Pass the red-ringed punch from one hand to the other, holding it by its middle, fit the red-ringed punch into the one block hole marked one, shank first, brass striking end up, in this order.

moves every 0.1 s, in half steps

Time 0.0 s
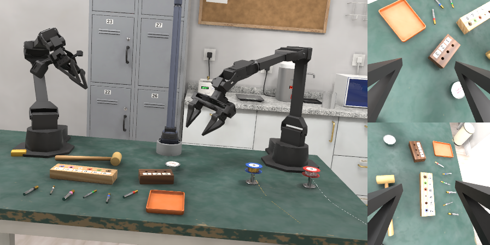C513 R422545562565568466493461408066 L514573541452583472427480566066

R502494498498500498460 L498482498498500504460
R511502489497496506460 L498480498501494506460
R529516473494490515462 L498478498507484509461
R552538454491482529500 L498476496517470512500
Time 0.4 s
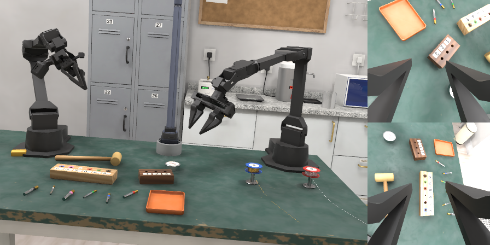C513 R423547560563571467497460408037 L514573541452583473425476561038

R570554438487474541500 L500472496524458515500
R583568427484468550500 L502468496534446520500
R590576420483464554500 L502468498542436523500
R592580418485464557500 L504458498545426525500
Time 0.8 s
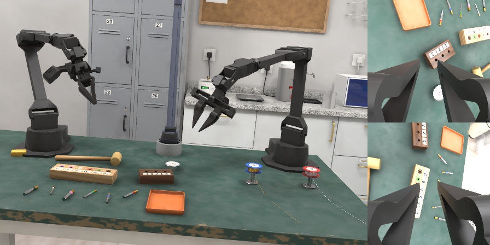C513 R435559549547584471523457413022 L515571541453585475413460530022

R590580418485462559500 L506444501549422528500
R588582420485462559500 L508438503551418530500
R588582420485462561500 L510434503551418532500
R590586422487462561500 L510434503550416534500
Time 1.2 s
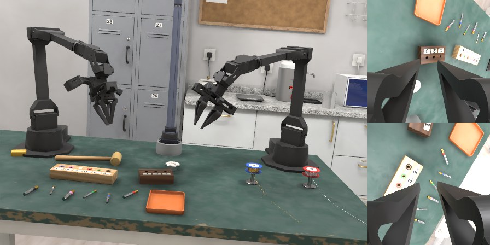C513 R448573537523593473553465423022 L516569542453586480417449475022

R592586422487462559500 L510432503550416534500
R590586422487464559500 L508436503551418532500
R588584422485464557500 L506440503549424532500
R582580423485466555500 L507446505545430527500
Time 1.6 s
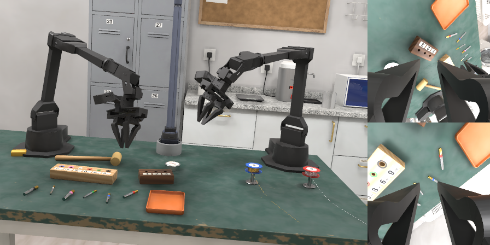C513 R460588525497595469575482437022 L517565543450585485447456428022

R575576426486468551500 L509452507539436525500
R566568435489472545500 L509456507536444522500
R557560446490476537500 L509460507530452520500
R537554458493484525500 L509464505524460517500
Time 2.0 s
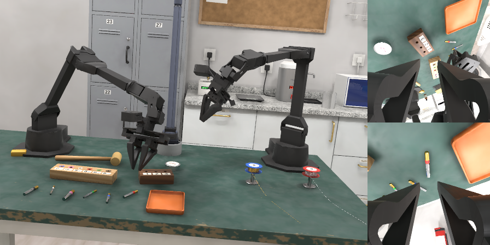C513 R470600516479591463587499450022 L518564543448584487476471407022

R516552470494492515500 L509466505518466514500
R502540480 L507468505511476511500
L507468505505486509500
R501502490
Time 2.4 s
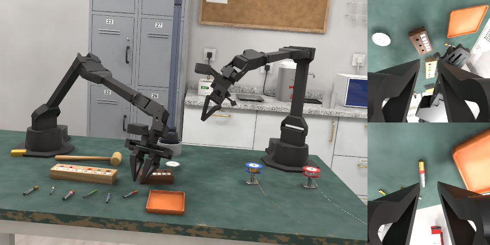C513 R470608513475589462588504452022 L518563544447584488488479403022

hold
hold
R493500491498502498500
R483508488498506498500
R474516483
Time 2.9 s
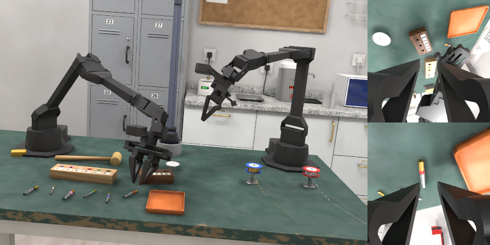C513 R470608513476589462587503451022 L519563544447584488489479403022

R470520480498508498500
R474520481
R480518482
R488518484
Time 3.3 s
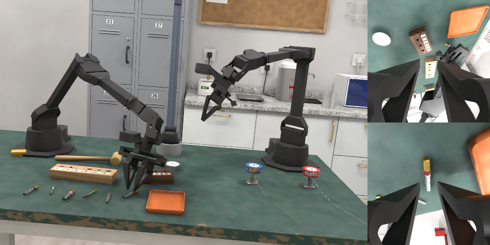C513 R466613511475589463586503449022 L519563544447584488489479403022

R491518487
R495514489
hold
R497500494
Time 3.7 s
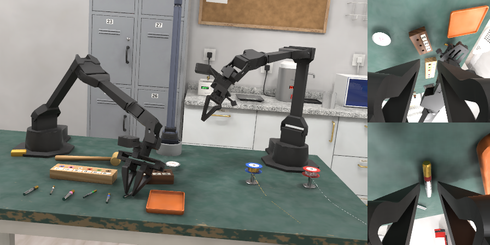C513 R465616510475589463586503448022 L519563544447584488489479403022

hold
R496496496498502500478
hold
hold
hold
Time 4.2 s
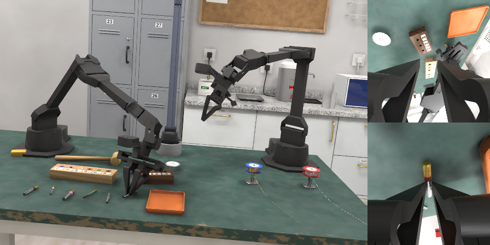C513 R465616510474589463585504448007 L519563544447584488489479403022

hold
R503472494498500496500 L496472500
R503438494497500494500 L485476492
R508408499500504482500 L469480486
R517384508505514460500 L456484481
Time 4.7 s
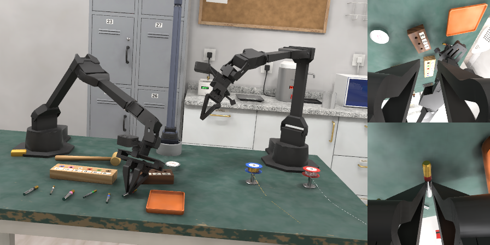C513 R464615511474590465585505448007 L518562543446584487490479403022

R526368515508524436500 L444494479
R527374523513532421500 L436496480498502502500
R527390529516536415500 L428498479
R524402533518538414500 L424498479
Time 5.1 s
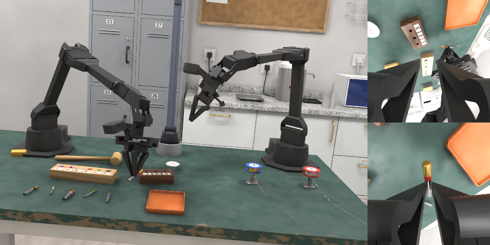C513 R468602516504597477572481433007 L508564540446584488489479403022

R522410533519538412500 L422498479
R522414533521536412500 L424496477
R521418531521536412500 L426496479
R519420528518538414500 L432498480
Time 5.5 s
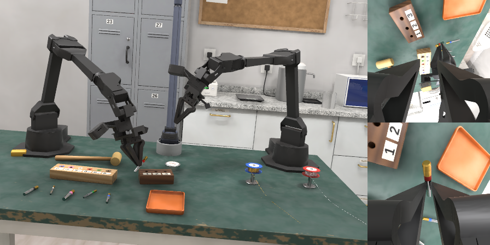C513 R472596522542590487546466418007 L497565536447584488489479403022

R517420526518540416500 L436498482
R513420524518540418500 L440498483
R512424522519538424500 L444496483
R510430519518534432500 L449496486500500502500
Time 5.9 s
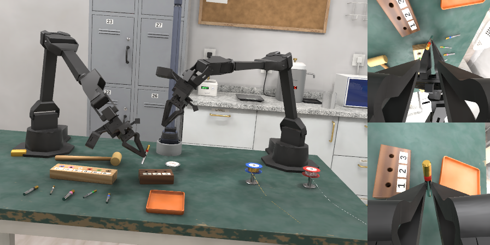C513 R474590527569571486519464409007 L489567534447584488489479403022

R508436517515532439500 L455498487498500502500
R506440517512526447500 L463500490
R506444515509522455500 L469500492
R505448513508518463500 L472500495497500506500
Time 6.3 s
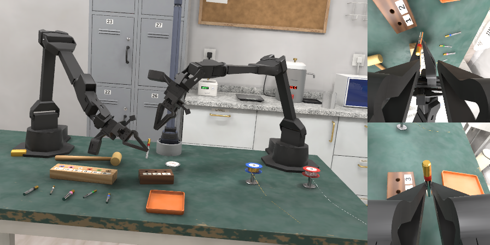C513 R476586530584551481495471404007 L483570532447584488489479403022

R505452509506512470500 L478496495
R505456509
hold
hold
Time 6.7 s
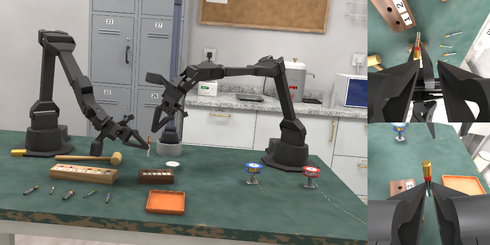C513 R476585530587545479489475404007 L482572532447584488489479403022

L492482501
R502464504495500493500 L493494507498496504500
L492510513500492500500
L492524519500490498500
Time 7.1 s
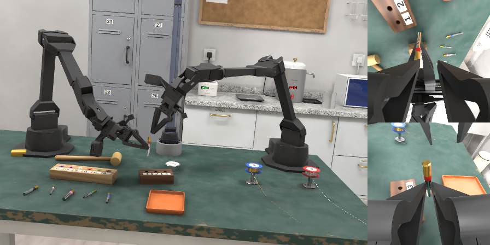C513 R476585530587545478488476404007 L481573532447584487491479403022

L491530521502490496500
L490528517500492498500
L489526511
L488520503
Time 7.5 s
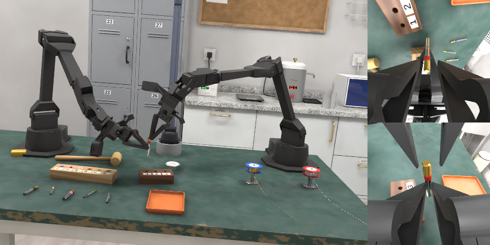C513 R476585530587544478488476404007 L480579535450585485495480402022

L486514498
hold
hold
hold
